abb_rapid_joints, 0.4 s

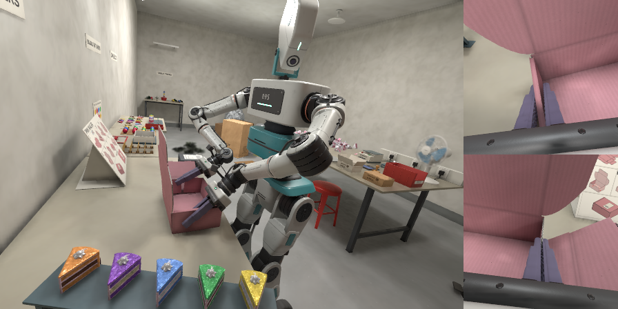R joints 63 28 -125 117 -12 -95 123, 453 -134 808, 88 -6 -48, -7 -100 0, 2. L joints 70 33 -120 112 3 -69 104, 494 125 780, 74 -6 -67, -16 -98 -9, 12. Torso joints 387. Base. Camera 713 723 1236, -50 -82 -29, -87 48 13
T_ROB_R: MoveAbsJ [63.5,28.3,-125.3,116.9,-12.4,-94.9,123.0], vmax, fine, tool0;
T_ROB_R: g_MoveTo 1.8;
T_ROB_L: MoveAbsJ [69.9,33.4,-120.4,111.7,2.7,-69.3,104.4], vmax, fine, tool0;
T_ROB_L: g_MoveTo 11.7;
Set_torso [386.8];
Set_base [0.0,0.0,0.0];

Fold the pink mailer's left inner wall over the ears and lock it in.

T_ROB_R: MoveAbsJ [63.4,28.1,-125.6,116.7,-12.5,-94.2,122.8], vmax, fine, tool0;
T_ROB_R: g_MoveTo 0.0;
T_ROB_L: MoveAbsJ [68.3,31.3,-121.2,108.2,0.2,-70.6,104.9], vmax, fine, tool0;
T_ROB_L: g_MoveTo 7.9;
Set_torso [385.9];
Set_base [0.1,-0.1,0.0];
